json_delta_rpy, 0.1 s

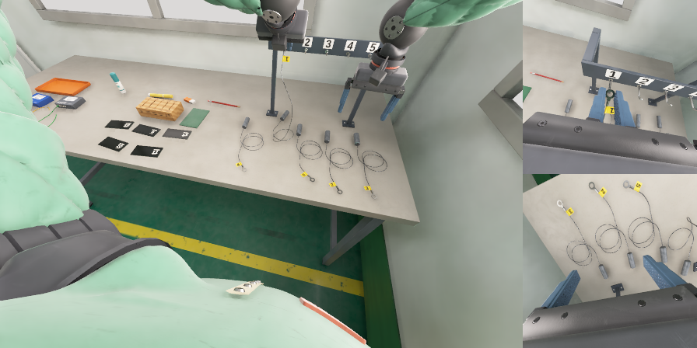R 688 -89 191, 0 0 -100, 0 100 0, 110. L 728 170 320, 76 7 -65, 10 -99 0, 16. Camera 132 27 521, 57 21 -79, 34 -94 0

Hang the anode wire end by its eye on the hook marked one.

{"right": {"position": {"x": 0.0, "y": -0.1, "z": 0.0}}, "left": {"position": {"x": 1.8, "y": 0.1, "z": -3.2}, "grip": 0.00}}
